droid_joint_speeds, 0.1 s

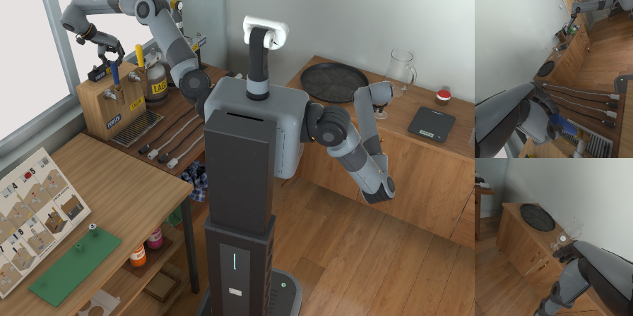R joints -1 37 -1 127 28 -83 22, 511 -325 211, 0 0 -100, 100 0 0, 96, tips 17 -13 122, 29 106 123, 6 107 125, -18 107 121. L joints 128 66 126 59 -123 -99 -130, 303 653 393, 0 0 -100, -67 75 0, 20, tips 17 -28 123, 25 -64 124, 6 -64 125, -14 -42 57. Torso joints 725. Base. Camera -1064 -322 1395, 69 24 -68, 32 -95 -1

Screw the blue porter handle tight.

[-0.01, 0.00, 0.01, 0.00, 0.00, 0.00, 0.00, 0.00, 0.000, 0.000, 0.000, 0.000, 0.000, 0.000, 0.000, 0.000, 0.000, 0.000, 0.000, 0.000, 0.00, -0.02, -0.02, 0.01, 0.03, 0.01, 0.07, 0.79, 0.000, 0.041, 0.006, 0.000, -0.020, 0.000, 0.000, -0.025, 0.005, 0.000, 0.000, 0.000, 0.000, 0.000, 0.000, 0.00]
